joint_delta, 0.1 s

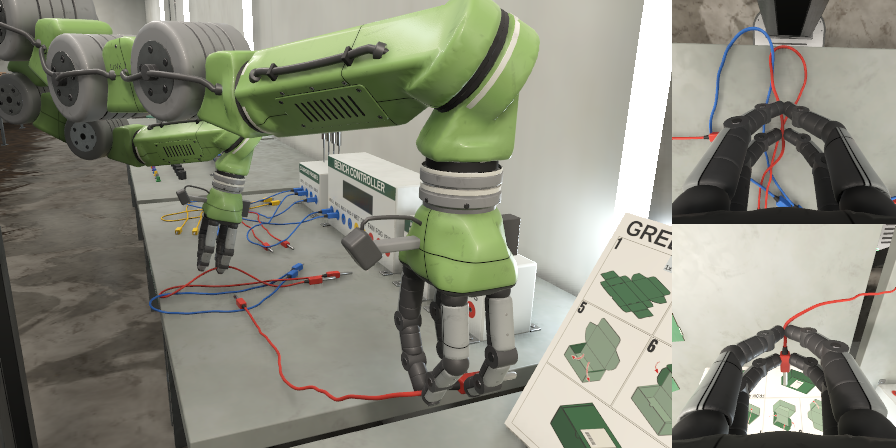R joints 60 64 18 18 137 123 -13, 395 -746 195, 0 0 -100, 0 100 0, 0, tips 18 -6 147, 18 8 148, -18 12 146, -18 -10 146. L joints -37 -35 90 43 64 -141 4, 311 -28 55, -26 0 -97, 0 100 0, 0, tips 18 4 147, 18 -6 148, -18 -9 148, -18 7 148. Torso joints 759. Base. Camera 161 -1106 454, 34 90 -29, 93 -36 0

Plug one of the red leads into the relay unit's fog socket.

R500503497500500499501500t500522487i500467479m500470484r500527486 Lt500478487i500534478m500534479r500466478 B500500500
